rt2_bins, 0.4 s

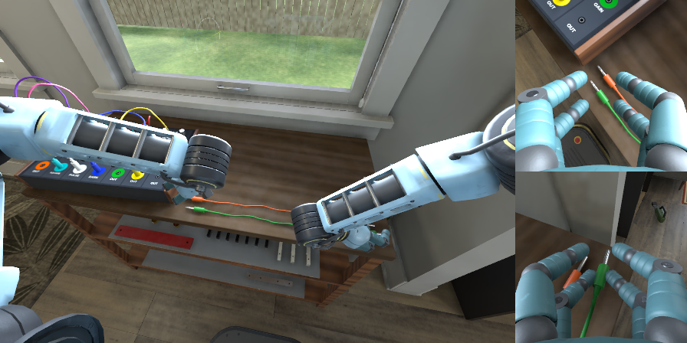R 418 -224 54, 35 -79 -50, -91 -41 0, 23, tips 19 -20 131, 19 19 131, -19 12 133, -19 -13 134. L 417 237 131, 36 48 -80, 80 -61 -1, 29, tips 18 23 131, 19 -22 131, -19 -23 131, -19 23 131. Base. Camera 131 16 538, 66 12 -75, 18 -98 0

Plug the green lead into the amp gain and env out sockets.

0 128 129 146 179 149 130 202 128 128 128 128 128 128 128 128 128 128 128 128 117 113 101 167 97 124 188 128 128 128 128 128 128 128 128 128 128 128 128 128 128 128
